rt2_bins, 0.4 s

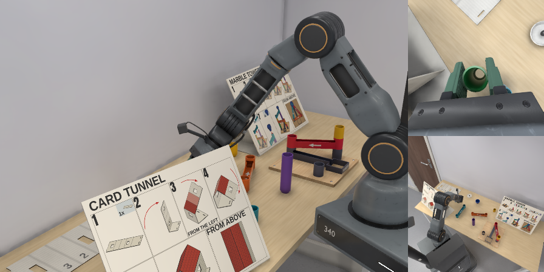R 370 -396 137, 64 -16 -75, -25 -97 0, 32. Base. Camera 1011 681 765, -50 -78 -38, -84 54 0

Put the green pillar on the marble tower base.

0 54 116 134 129 128 70 254 128 128 128
